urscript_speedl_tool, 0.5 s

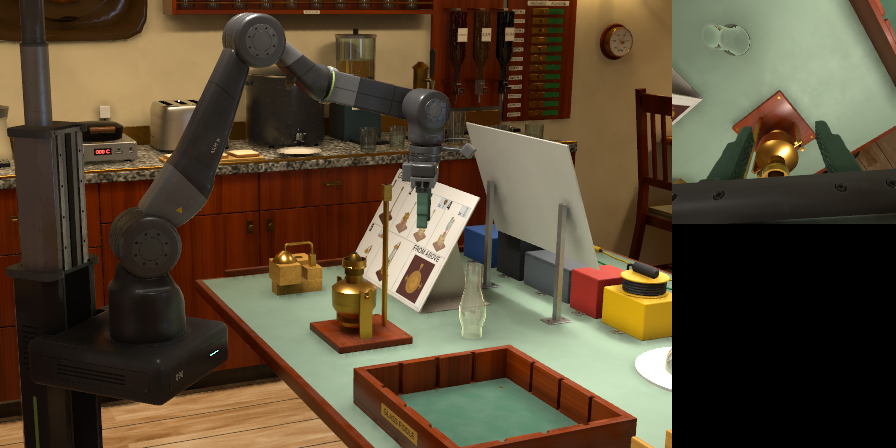R 181 439 1965, -1 100 0, -18 0 -98, 62. Base. Camera 1514, 0 22 97, 100 -1 0

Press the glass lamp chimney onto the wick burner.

speedl(in_tool([0.170, -0.129, 0.071, 0.01, 0.00, -0.32]), a=5)
rq_move(112)
set_base([0.000, 0.000, 0.000])
